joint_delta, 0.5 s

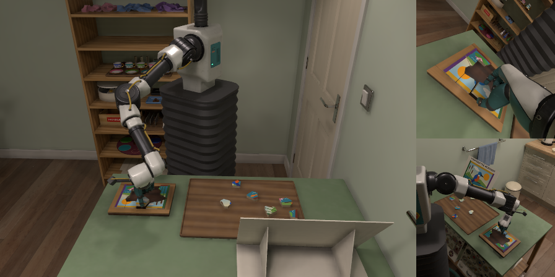R joints -29 68 72 95 -90 -157, 84 -589 51, -2 1 -100, -67 74 2, 24, tips 15 20 125, 15 73 126, 7 44 67, -10 42 59, -22 40 54. Torso joints 446. Base. Camera 887 -1296 898, -49 73 -48, 83 55 -1

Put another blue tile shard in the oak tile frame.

R513477493469508499485t501507499i501493499m500500501r500500500l500500500 B500500500
